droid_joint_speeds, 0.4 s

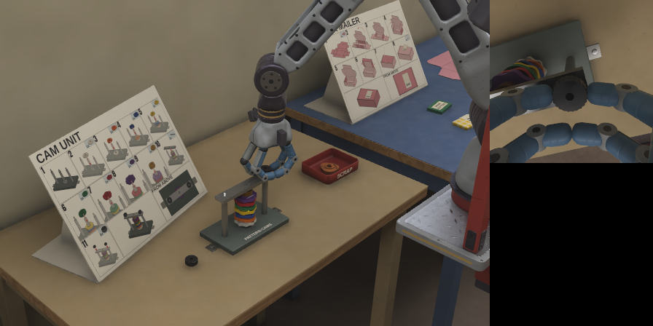R joints -39 28 115 0 38 143, 670 314 905, 0 0 -100, -24 -97 0, 25, tips 18 -21 131, 18 20 132, -18 8 127, -18 -7 128. Torso joints 394. Base. Camera -291 1374 1746, 61 -62 -49, -71 -70 1

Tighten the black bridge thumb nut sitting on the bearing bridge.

[0.07, -0.02, 0.04, -0.01, -0.02, -2.30, 0.67, 0.003, -0.017, 0.000, 0.000, 0.024, 0.000, 0.000, 0.041, 0.008, 0.000, -0.041, 0.008, 0.000, 0.000, 0.000, 0.000]
